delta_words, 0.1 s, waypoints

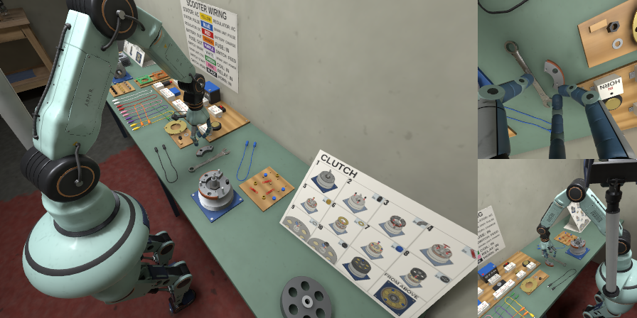R -176 637 741, 0 100 0, 29 0 96, 31, tips 0 -50 147, 9 5 147, -9 5 147. Base. Camera 736, -1 73 68, 100 2 0

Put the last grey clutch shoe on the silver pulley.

R right 3 down 14 near 4 cw 36 close 1t500500500i500500500m500500500 B500500500
